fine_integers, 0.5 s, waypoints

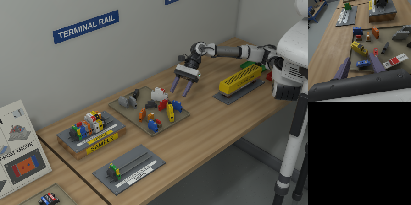R 674 136 963, -6 76 -65, 100 8 -1, 55. Base. Camera -218 1382 1975, 52 -63 -57, -77 -64 0
67410,13627,96307,-16298,-17554,-7503,5509,0,0,0

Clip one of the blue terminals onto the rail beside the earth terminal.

67790,12126,95475,-16259,-17659,-7397,5509,-3,13,1
